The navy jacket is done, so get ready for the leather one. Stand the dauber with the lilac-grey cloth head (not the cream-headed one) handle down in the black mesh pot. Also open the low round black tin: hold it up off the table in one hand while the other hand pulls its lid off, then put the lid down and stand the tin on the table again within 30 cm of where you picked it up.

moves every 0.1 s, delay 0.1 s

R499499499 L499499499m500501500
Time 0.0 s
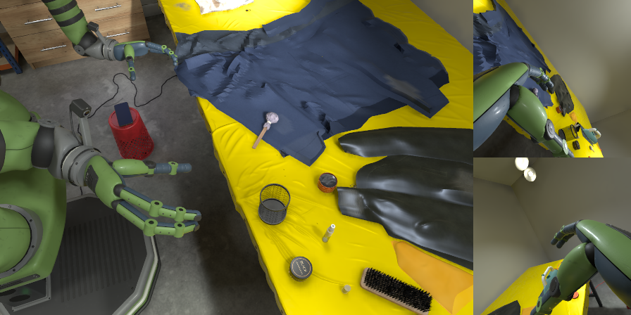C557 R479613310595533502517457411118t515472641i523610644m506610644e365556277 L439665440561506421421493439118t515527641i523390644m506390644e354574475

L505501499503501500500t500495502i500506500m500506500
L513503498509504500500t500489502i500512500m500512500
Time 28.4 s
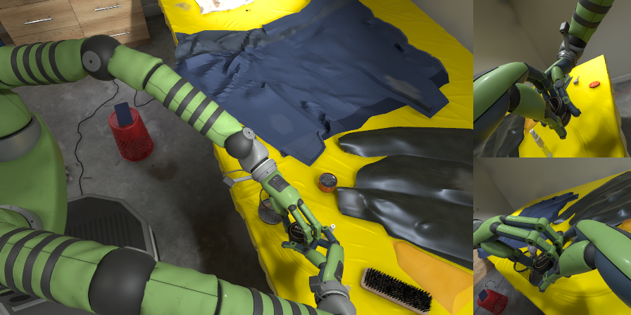C557 R533691319450556566578497562031t514512648i513580645m507536567e456628280 L533687322536581453445559559058t514494647i523422644m506420644e421626406

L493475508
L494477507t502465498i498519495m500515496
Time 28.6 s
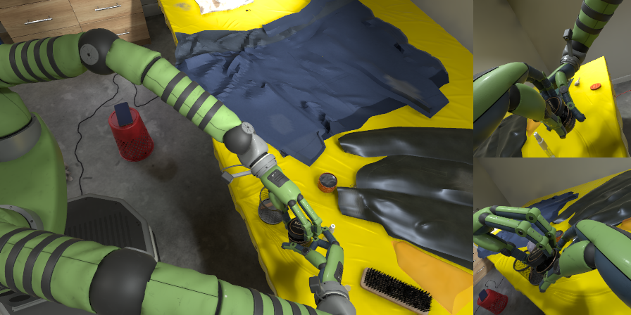C557 R533691319450556566578497562031t513512648i513580645m507536567e456628280 L532683323536581453445559559044t515487649i522433642m506424643e420623409

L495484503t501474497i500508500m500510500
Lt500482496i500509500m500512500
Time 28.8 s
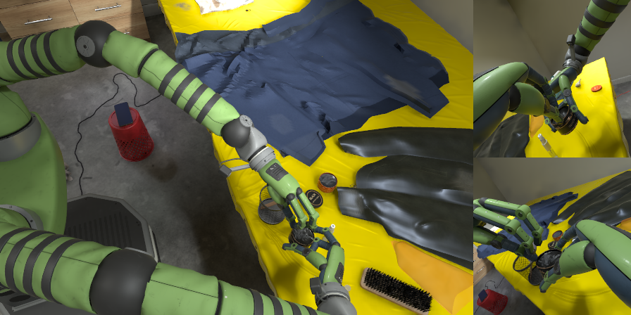C557 R533691318450556566578497562031t513512648i513579645m507537567e456628280 L532680324536581453444559559013t516471649i521449636m506437639e419620410

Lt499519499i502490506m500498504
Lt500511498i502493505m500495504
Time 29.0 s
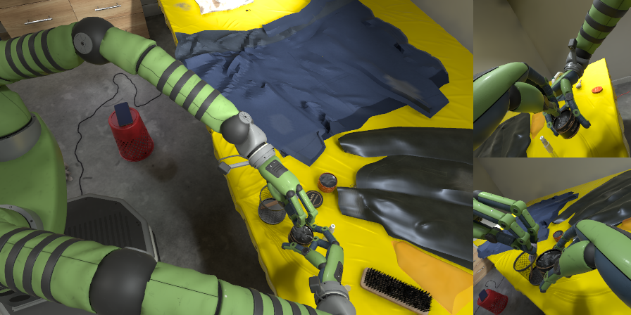C557 R533691319450555566578497562031t513512648i513579645m506537567e456628280 L531677325536581453445559559000t515459648i521449639m506445640e419618410

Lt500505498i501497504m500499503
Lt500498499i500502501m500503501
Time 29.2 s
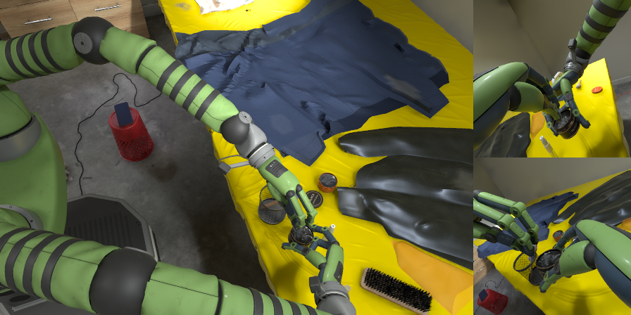C557 R533691319450556566578497562031t513512648i513579645m506537567e456628280 L531677325536581453445559559013t515470647i523443643m506441643e419618410

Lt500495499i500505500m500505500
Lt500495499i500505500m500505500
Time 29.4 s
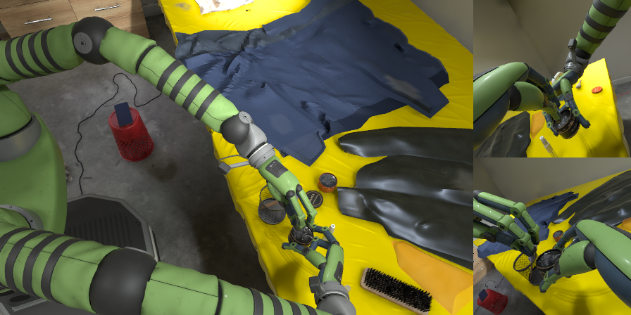C557 R533691319450556566578497562031t513512648i513579645m506537567e456628280 L531677325536581453445559559009t515468646i523444644m506442644e419618410

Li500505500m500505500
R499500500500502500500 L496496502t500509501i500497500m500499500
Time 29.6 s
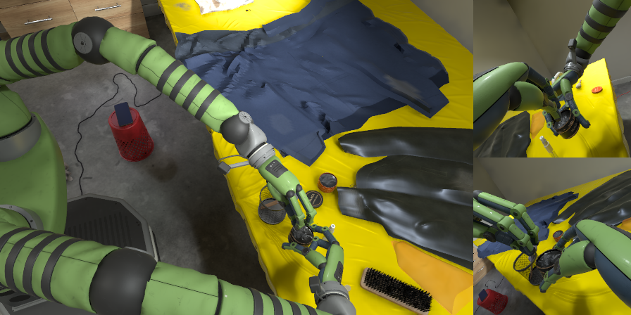C557 R533691319450556566578497562031t513512648i513579645m506537567e456628280 L531677325536581453445559559005t515465646i523446644m506445644e419618410

R499505496501507500500 L490488504t499517501i500490500m500492500
R499511491501512500500 L482479508t500522501i500485500m500486500
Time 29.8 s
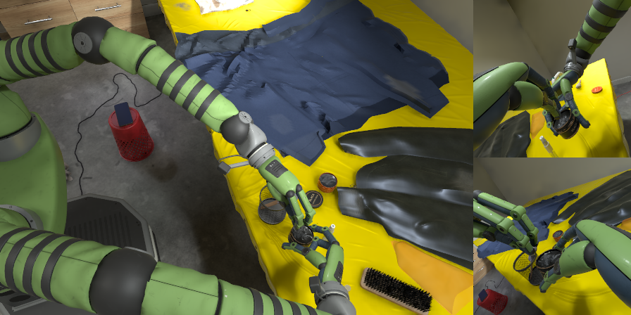C557 R533691319450556566578497562031t513512648i513579645m506537567e456628280 L531677325536581453445559559000t515463645i523449644m506448644e419618410

R500517487502517500500 L472473513499500499500t500520500i500483500m500483500
R501519486502520500500 L466474516499500498500t500520499i500483500m500482500
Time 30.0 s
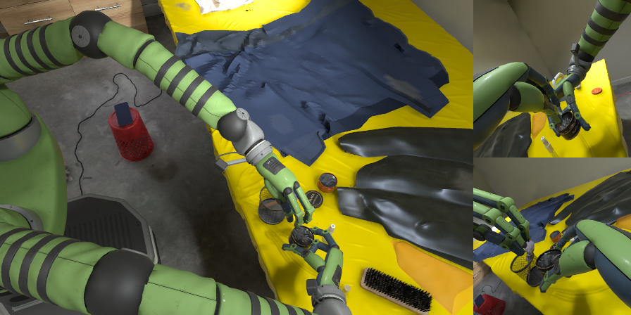C557 R533693318454555570582496557031t513512648i513579645m506537567e455626278 L529674326536581453445559559022t515477647i523440644m506440644e418615413

R500520488501519500500 L464479517499500498500t500519498i500482500m500482500
R500518490501516499500 L465485515499501498500e490489545
